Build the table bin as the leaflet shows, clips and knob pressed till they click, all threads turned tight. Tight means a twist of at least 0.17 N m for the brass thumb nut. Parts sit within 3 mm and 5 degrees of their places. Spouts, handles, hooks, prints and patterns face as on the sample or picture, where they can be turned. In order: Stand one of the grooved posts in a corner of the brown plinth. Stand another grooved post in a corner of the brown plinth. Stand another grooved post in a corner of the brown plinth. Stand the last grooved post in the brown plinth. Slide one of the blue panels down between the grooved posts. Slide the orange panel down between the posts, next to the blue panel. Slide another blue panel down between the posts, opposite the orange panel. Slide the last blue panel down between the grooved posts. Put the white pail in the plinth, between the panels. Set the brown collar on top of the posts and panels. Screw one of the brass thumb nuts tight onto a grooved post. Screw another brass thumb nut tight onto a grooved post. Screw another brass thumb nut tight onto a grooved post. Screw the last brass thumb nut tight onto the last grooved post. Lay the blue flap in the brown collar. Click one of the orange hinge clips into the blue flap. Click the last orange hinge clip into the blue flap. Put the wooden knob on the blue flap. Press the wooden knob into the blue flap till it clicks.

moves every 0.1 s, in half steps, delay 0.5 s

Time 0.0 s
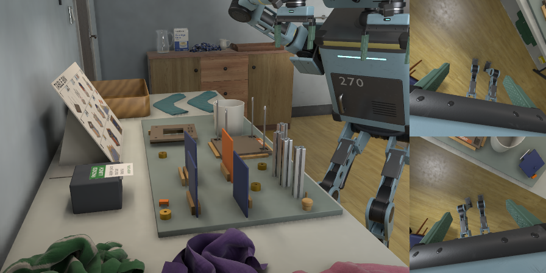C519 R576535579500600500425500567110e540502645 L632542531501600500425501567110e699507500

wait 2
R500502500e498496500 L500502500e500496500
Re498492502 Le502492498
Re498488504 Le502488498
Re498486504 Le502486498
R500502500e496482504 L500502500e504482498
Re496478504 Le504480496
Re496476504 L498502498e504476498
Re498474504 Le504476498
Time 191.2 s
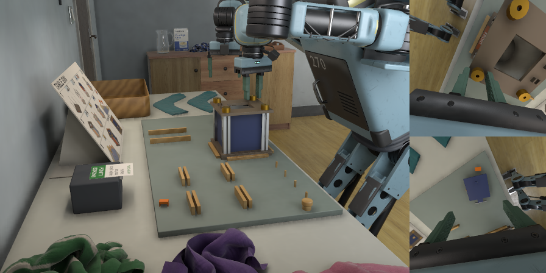C519 R519565617499600500599501490098e554504686 L540572553500600499415500447033e538507477

L500502500500382500500
L500500500500380500500e502486500
L500498500500380500500
L500500500500382500500e503482506
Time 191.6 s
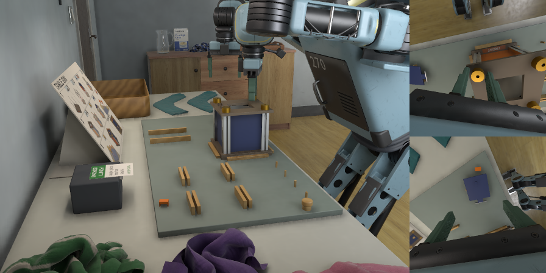C519 R519565617499600500599501490098e554504686 L540572553500600499488499401033e539505478

L500500500500382500500
L500500500500382500500
L500500500500382500500e503482508
L500500500500382500500
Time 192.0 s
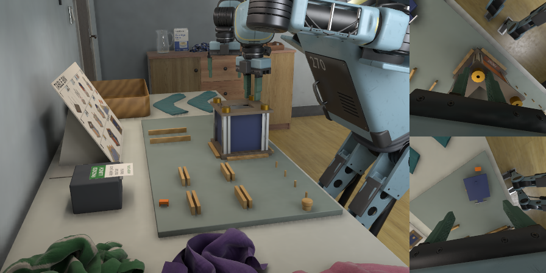C519 R519565617499600500599501490098e554504686 L540573553500600500570499428033e539503478

L500500500500380500500
L500500500500380500500e505478506
L500500500500382500500
L500498500500382500500
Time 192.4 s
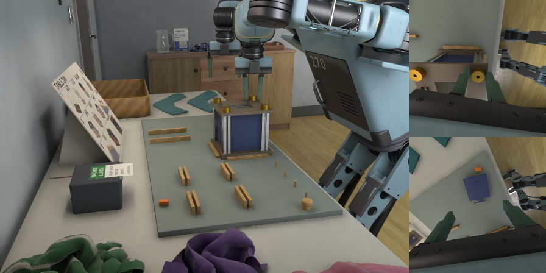C519 R519565617499600500599501490098e554504686 L540573553500600500600500509033e539500479

L500500500500382500500e507476509
L500500500500382500500
L500500502500382500500
L500498500500382500500
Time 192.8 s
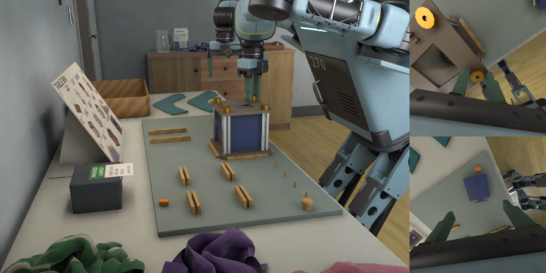C519 R519565616499600500599501490098e554504686 L540573553500600499555500583033e540495480

L500500500500380500500e511468513
L500500500500380500500
L500500500500408502500
L500502500500456500500
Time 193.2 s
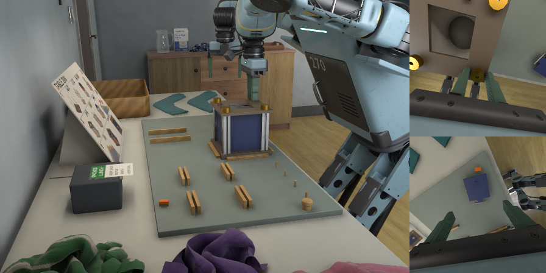C519 R519565617499600500599501490098e554505686 L540573553500600499471501596033e542490482

L500500500500490500483
hold
hold
hold
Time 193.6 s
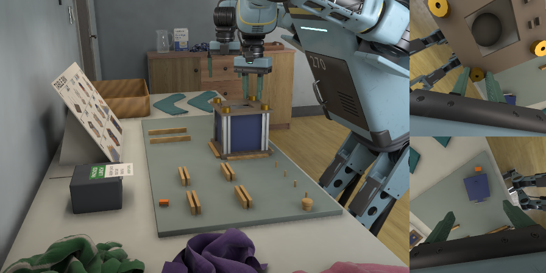C519 R519565617499600500599501490098e554504686 L540573553500600499408501539033e544484484

L498498500500526500500
L498498500500574500500
L498498500500608500500e491524489
L498498500500618500500
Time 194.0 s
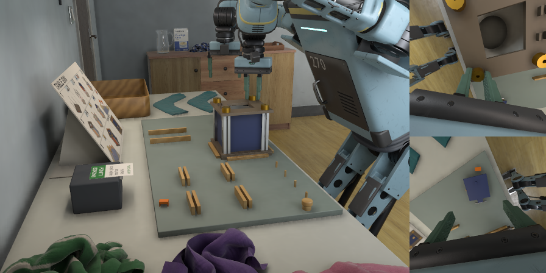C519 R519565617499600500599501490098e554504686 L540573553501600499404501529024e544483485

L498500500500618500500e491526487
L498500500500620500500
L498500502500620500500e493524491
L498500502500620500500
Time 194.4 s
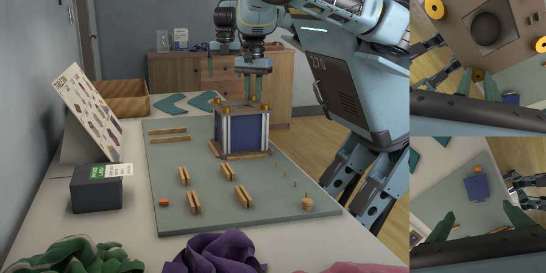C519 R519565617499600500599501490098e554504686 L540573553501600499420501561024e543486484

L498500502500620500500e495520494
L498500502500620498500
L498500502500620498500e494516496
L498500502500618500500
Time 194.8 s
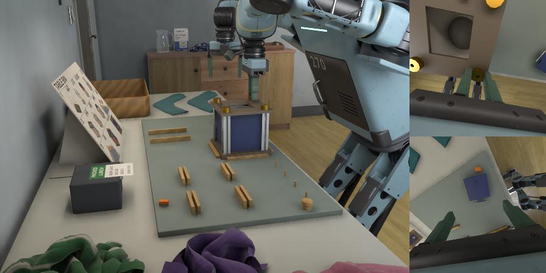C519 R519565616499600500599501490098e554504686 L541573553500600499497501600024e541491481

L498500502500618500500
L500500502500620498500e496518498
L500500504500620498500
L500500504500620500500
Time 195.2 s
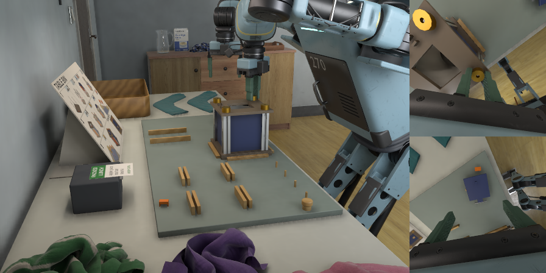C519 R520565616499600500599501490098e554504686 L540573553500600499576500565024e540496479

L500500502500620500500e498512502
L500500502498620498500
L502500502498620500500
L502500502500620500500e498512502
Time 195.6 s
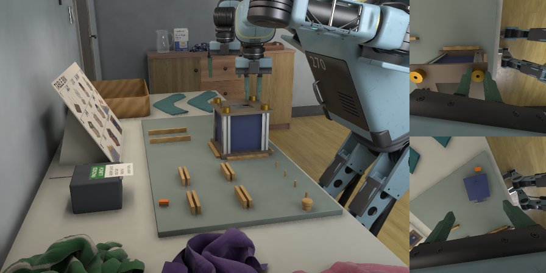C519 R519565616499600500599501490098e554504686 L540573553500600500598500482024e540500478

L502500502498620500500
L502500500498618500500
L502500500498618500500e498512500
L502500500498618500500e500502504
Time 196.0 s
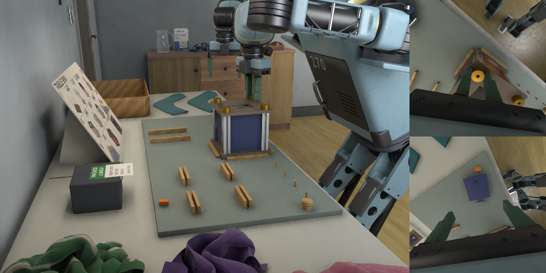C519 R519565616499600500599501490098e554504686 L540573553500600500548500412024e539503478

L502500500498618500500
L500500500498620500500
L500500500498594500500
L500500498498544500500e500498504
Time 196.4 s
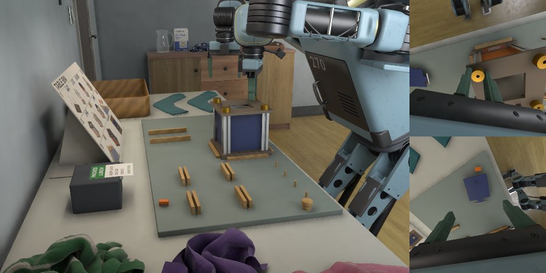C519 R519565617499600500599501490098e554504686 L540573553500600500462500408024e538506477

hold
hold
hold
hold
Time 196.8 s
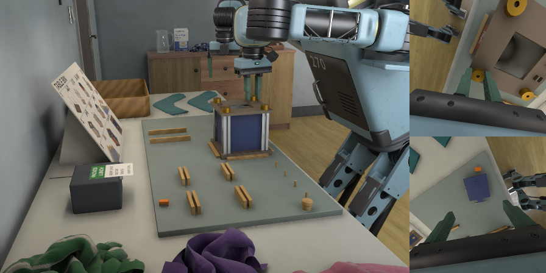C519 R519565617499600500599501490098e554504686 L540573554500600500405500470024e538508477

L500500498498500500510
L500500498498500500509
L500500500
L500500502500500500500
L500500500500492500500
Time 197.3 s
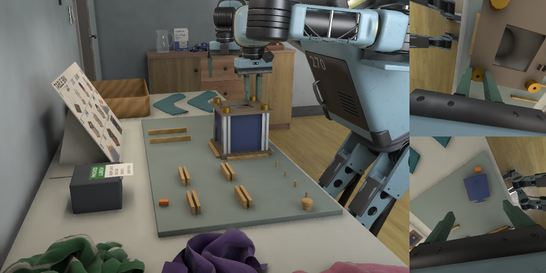C519 R519565617499600500599501490098e554504686 L540573554500600500402500480024e538508477

L500500500500452500500
L500500500500410500500e500494498
L500500500500390502500
L500500500500384502500e502486502
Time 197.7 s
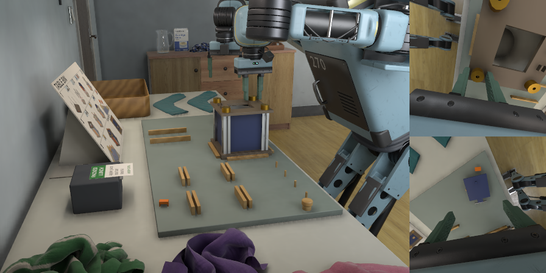C519 R519565616499600500599501490098e554504686 L540573553500600499402500480033e538508477

L500498500500384500500
L500500500500384500500
L500502500500384500500e502486504
L500500500500384500500
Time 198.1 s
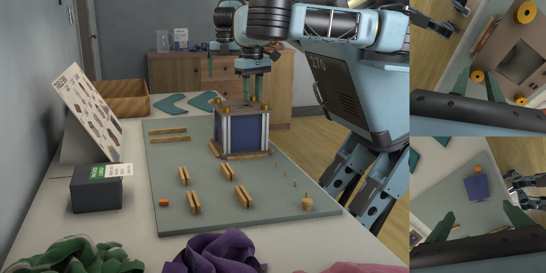C519 R519565616499600500599501490098e554504686 L540573553500600500421500439033e538508477

L500500500500384500500
L500500500500392500500e502490504
L500498500500432500500
L500498500500476500483
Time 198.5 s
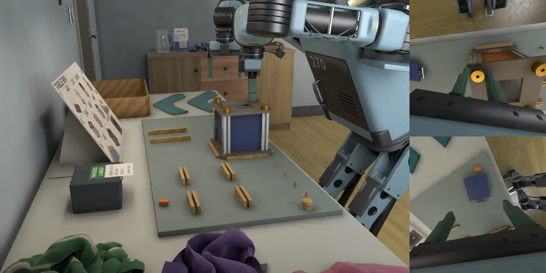C519 R519565617499600500599501490098e554504686 L540573553500600499496499400033e538506477

hold
hold
hold
L500500502500508500500
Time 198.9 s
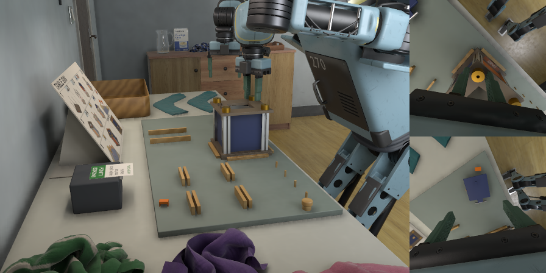C519 R519565616499600500599501490098e554504686 L540573553500600499569499427033e539503478

L500502502500542500500
L500502502500578500490
L500502500500596500500e498510498
L500502500500598500500
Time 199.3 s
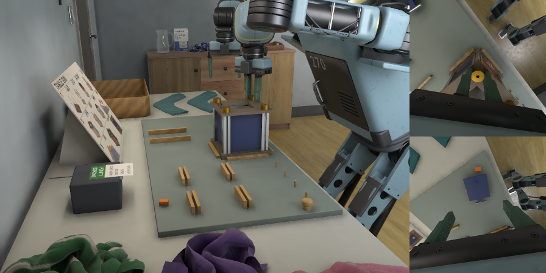C519 R519565617499600500599501490098e554504686 L540573553500600499572499431024e539502478

L500502500500598500500e500504502
L500502500500600500500
L500502500500600500500
L500502500500592500500
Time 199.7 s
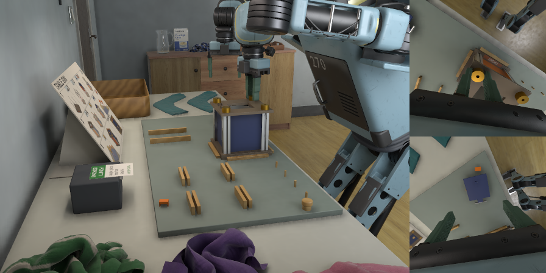C519 R519565616499600500599501490098e554504686 L540573553500600499540499409024e539504478

L500502500500560500500
hold
hold
hold
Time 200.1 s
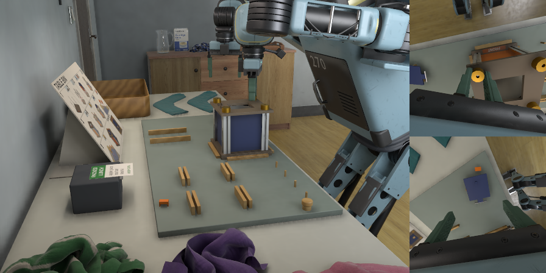C519 R519565617499600500599501490098e554504686 L540573553500600499468499405024e539505478

L500502500500506500510
L500502500500506500509
hold
hold
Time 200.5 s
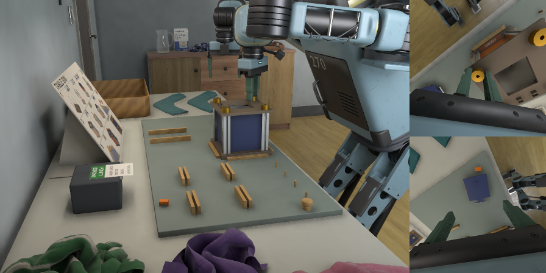C519 R519565617499600500599501490098e554504686 L540573553500600500439500420024e538507477

R500506500 L500490498500498500500
R500520500 L498476496500496500500e502482494
R500544500 L492470481500478500500e508472481
R500570502 L480472454498450500500
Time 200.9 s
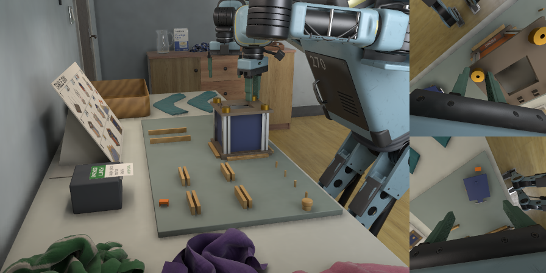C519 R519565617499600500599501490098e554504686 L540573553500600500438500422033e538507477

R500586500 L470478431500426500493
R502594500500500498500 L465492415500410500500
R500576500e484534495 L463498409500402500500e531492420
R500552502 L463500409500400500500e535490421
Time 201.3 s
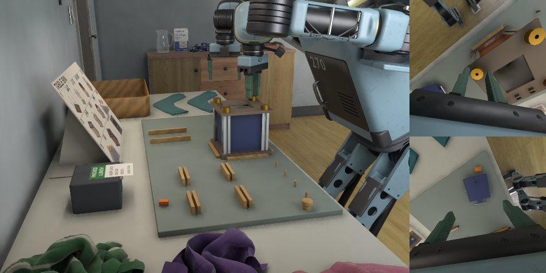C519 R519568617499600500599501490098e554505686 L540570553500600500440500420033e539506477

R502528502 L463500409500400500500e538490425
L463498407500400500500
R500502498 L463500407500400500500
L461500409498400500500
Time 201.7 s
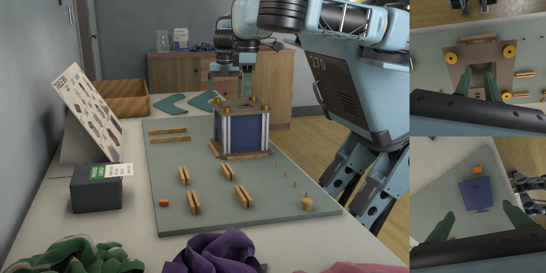C519 R519587617500600501599500490098e551510685 L533566537500600499494499400026e543502464

L461500409498400500500e540496449
L461500409498400500500e542492451
L463500409500400502500e540498457
L463500409500402500500e535504463
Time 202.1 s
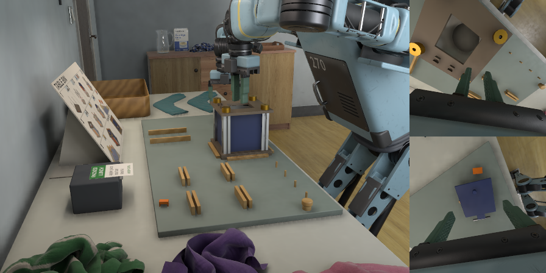C519 R520592617500600500599500490098e550513684 L526566517500600500565500424026e551501447

L461498407500400500500e533504469
L463500409498400500500e528502472
L463500409498400500500e526502478
L463500409500400500500e520504482
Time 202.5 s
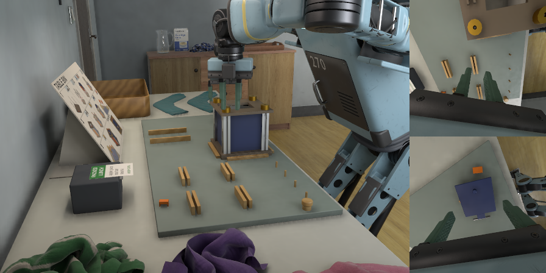C519 R520592617500600500599500490098e549513684 L518566496501600499599499489026e561500435

L465500411500404502500e517504485
L467500417498410502500e511502491
L471498433498428500500e504502496
L481500456500452500500e502502498
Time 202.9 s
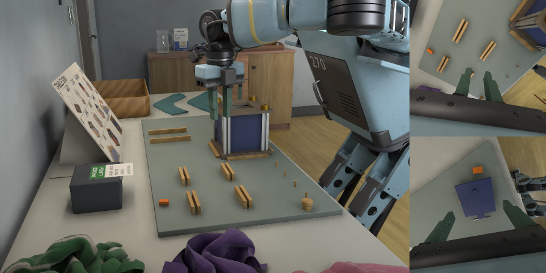C519 R520592617500600500599500490098e549513684 L511566476501600499579500561026e568501428

L490502475500472500500
hold
hold
hold
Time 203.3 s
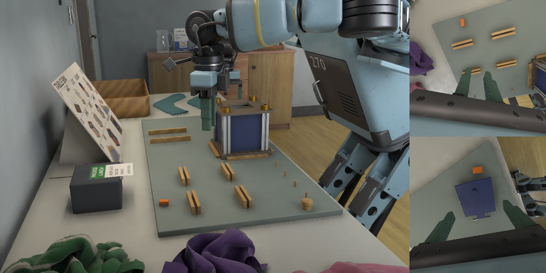C519 R520592617500600500599500490098e549513684 L503566457501600499521501598026e572502425

hold
R500514500502500500500
R500528500
R500542502
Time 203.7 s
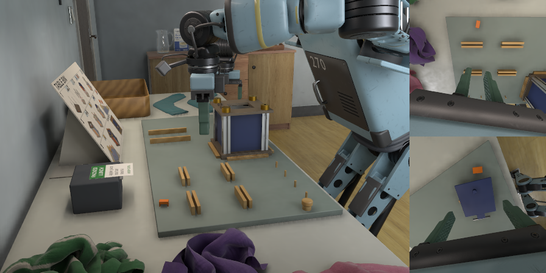C519 R520592617500600500599500490098e549513684 L502566452501600499504500600026e572502425

R500548502
R500538500e494522498
R498520500e500520500
hold
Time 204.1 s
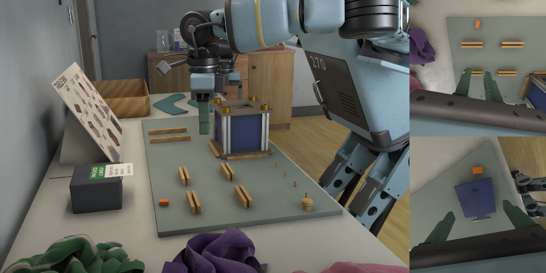C519 R520594617499600501599501490098e549513684 L502566453501600499504501600026e572502425

hold
hold
R500500500500500500477
hold
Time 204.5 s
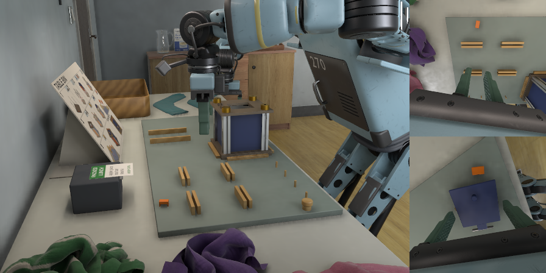C519 R519603617500600501599500490098e547517682 L502566453501600499504501600026e572503425

hold
hold
hold
R500500500500500500491
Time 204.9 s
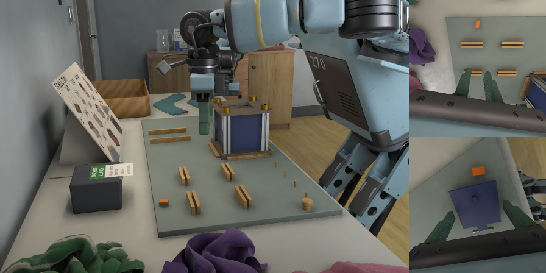C519 R519603617499600501599501490098e547518683 L502566453501600499504501600026e572502425

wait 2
R500486498
R501468492500504500500
R502446472500514500500
R502430446500526500500
R502424422502538500500
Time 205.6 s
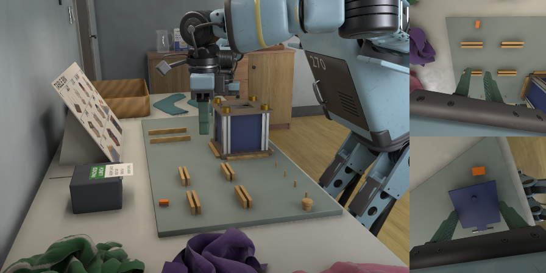C519 R519603617500600501599501490083e547518683 L502566453501600499504501600026e572502425

R504426408502546500500e431458436
R506428402500548500500e432452426
R506428402498550500500e438454419
R504428400498552500500e443454413
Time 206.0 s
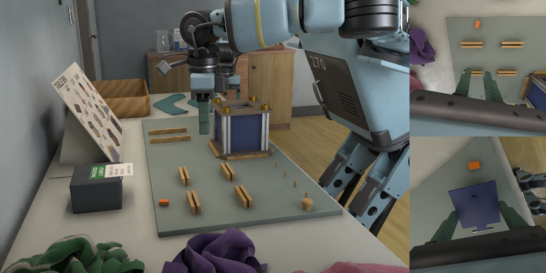C519 R520595613499600501598501482083e546516682 L502566453501600499504501600026e572502425

R504434398500550500500e449454408
R504446398500546500500e456460404
R506466402498544500500e464470403
R505482410498538500500e471480409
